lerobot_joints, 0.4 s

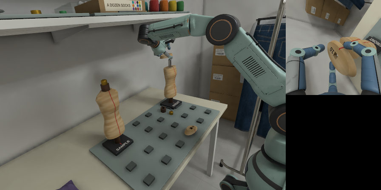R joints -14 24 61 -61 88 -75, 589 -81 401, 19 -83 -52, 5 54 -84, 58, tips 0 -33 145, 35 17 146, -35 17 146. Torso joints 156. Base. Camera -63 650 569, 72 -55 -41, -64 -76 -10
{"j1.pos": -14.0, "j2.pos": 23.6, "j3.pos": 60.9, "j4.pos": -61.1, "j5.pos": 87.8, "j6.pos": -75.1, "grip.pos": 41, "thumb_x.pos": 0.0, "thumb_y.pos": -32.8, "thumb_z.pos": 144.6, "index_x.pos": 35.1, "index_y.pos": 16.6, "index_z.pos": 146.0, "middle_x.pos": -35.2, "middle_y.pos": 16.6, "middle_z.pos": 146.1, "t1.pos": 155.7, "forward.pos": 0.0, "left.pos": 0.0, "turn_left.pos": 0.0}

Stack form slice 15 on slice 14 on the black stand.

{"j1.pos": -9.6, "j2.pos": 23.5, "j3.pos": 61.7, "j4.pos": -60.7, "j5.pos": 83.5, "j6.pos": -76.6, "grip.pos": 30, "thumb_x.pos": 0.0, "thumb_y.pos": -32.6, "thumb_z.pos": 144.5, "index_x.pos": 25.6, "index_y.pos": 14.3, "index_z.pos": 144.1, "middle_x.pos": -25.5, "middle_y.pos": 14.2, "middle_z.pos": 144.2, "t1.pos": 155.7, "forward.pos": -0.1, "left.pos": 0.2, "turn_left.pos": 0.0}
